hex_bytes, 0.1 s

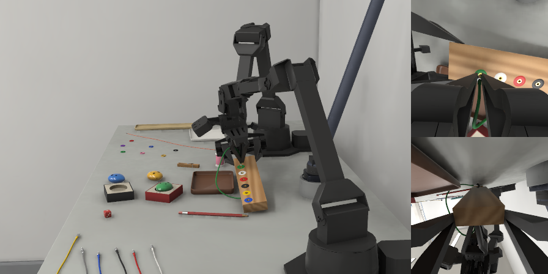R 99 454 1553, 4 18 -98, 99 -14 2, 60. L 85 436 1503, 13 97 21, 16 19 -97, 6. Camera 527, -1 24 97, 100 2 0

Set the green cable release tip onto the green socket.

80080080080080080029880080E8197EA8067FAFA4
